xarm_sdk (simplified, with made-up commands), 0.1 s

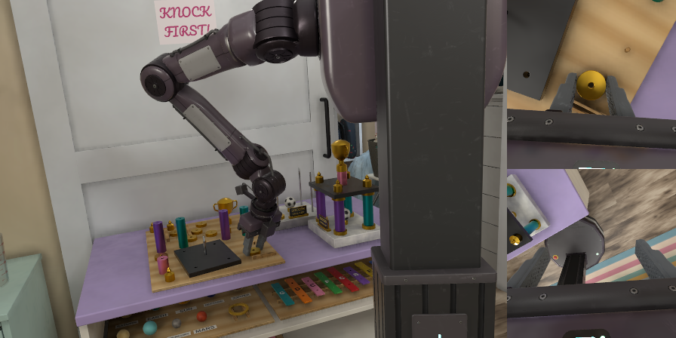R 407 -176 335, 0 0 -100, 0 -100 0, 110. L 271 346 24, 29 31 -90, 73 -68 0, 37. Base. Camera -740 181 459, 97 14 -21, 12 -99 -9
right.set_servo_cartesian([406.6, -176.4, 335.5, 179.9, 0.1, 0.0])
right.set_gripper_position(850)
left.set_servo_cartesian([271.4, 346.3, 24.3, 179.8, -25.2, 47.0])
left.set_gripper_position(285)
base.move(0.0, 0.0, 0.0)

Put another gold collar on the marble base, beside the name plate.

right.set_servo_cartesian([406.7, -176.4, 335.4, 180.0, 0.2, 0.0])
left.set_servo_cartesian([273.3, 345.1, 30.6, 179.8, -25.2, 46.2])
left.set_gripper_position(222)
